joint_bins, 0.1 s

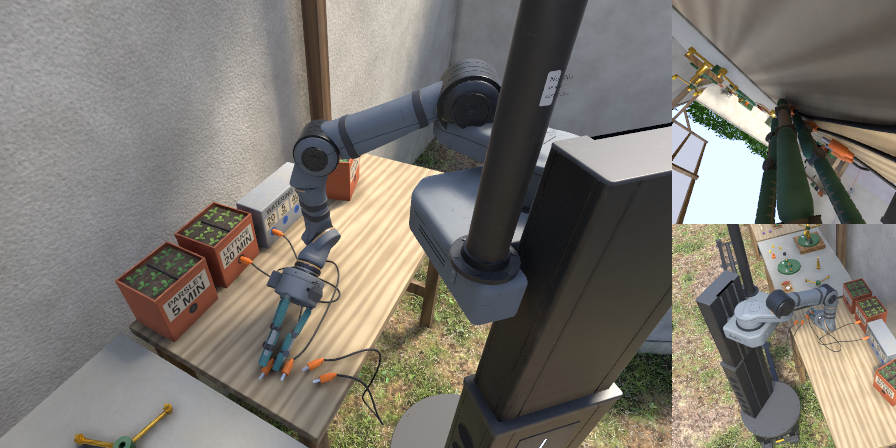R joints -24 -41 105 80 -50 -74 104, 125 487 822, -66 57 -48, 37 -32 -88, 25. Torso joints 933. Base. Camera -386 442 1590, 75 -17 -63, -26 -97 -4

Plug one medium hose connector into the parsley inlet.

128 128 128 128 128 128 128 15 128 128 128 128
